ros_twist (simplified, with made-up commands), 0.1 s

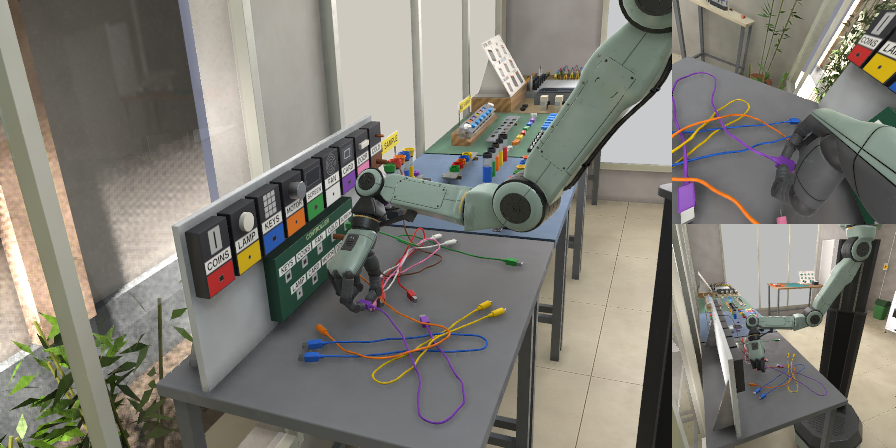R 459 -348 895, -9 15 -98, 89 45 -1, 3, tips 23 40 129, 25 70 132, 8 54 76, -14 51 67. Base. Camera 831 767 1550, -26 -89 -36, -95 31 -8

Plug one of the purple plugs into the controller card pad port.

twist: {linear: {x: 0.013, y: -0.013, z: -0.106}, angular: {x: 0.04, y: -0.02, z: 0.38}}
gripper: {position: 0.000}
thumb: {thumb_x: 0.000, thumb_y: 0.000, thumb_z: 0.000}
index: {index_x: 0.000, index_y: 0.000, index_z: 0.000}
middle: {middle_x: 0.000, middle_y: 0.000, middle_z: 0.000}
ring: {ring_x: 0.000, ring_y: 0.000, ring_z: 0.000}
cmd_vel: {linear: {x: 0.000, y: 0.000}, angular: {z: 0.00}}
